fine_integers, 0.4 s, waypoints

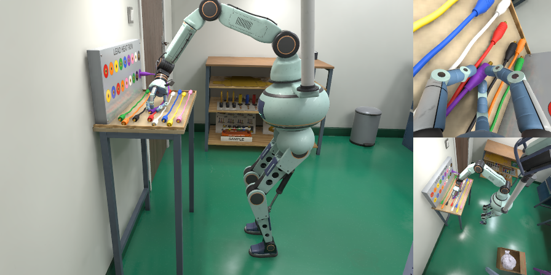R 577 131 842, 12 74 -67, 92 18 36, 20, tips 0 -20 145, 13 7 147, -17 11 146. Base. Camera 273 1530 1245, 4 -93 -36, -100 -4 1
57683,13111,84214,-14879,-21096,-10384,2011,0,-1969,14526,1252,659,14655,-1727,1072,14641,0,0,0

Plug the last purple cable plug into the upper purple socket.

57734,12576,87742,-14889,-21172,-10408,164,0,-1398,14388,256,133,14117,-724,429,14176,23,-3,-2
